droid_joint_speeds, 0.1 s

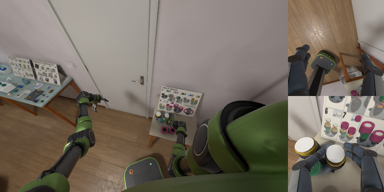R joints 43 -10 79 64 -65 6, 478 -401 906, 79 -25 -56, -20 -97 15, 45, tips 0 -34 145, 12 27 147, -12 30 146. L joints 6 35 55 38 -71 110, 717 221 1031, 5 0 -100, 55 -84 3, 126, tips 0 75 145, 12 -74 147, -12 -74 147. Torso joints 833. Base. Camera 106 -23 1833, 59 -19 -79, -30 -95 0

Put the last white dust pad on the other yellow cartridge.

[0.03, -0.01, 0.01, 0.00, -0.02, -0.01, 0.66, 0.000, 0.000, 0.000, 0.000, 0.000, 0.000, 0.000, 0.000, 0.000, 0.00, 0.00, 0.00, 0.00, 0.00, 0.00, 0.00, 0.000, 0.000, 0.000, 0.000, 0.000, 0.000, 0.000, 0.000, 0.000, 0.000, 0.000, 0.000, 0.00]
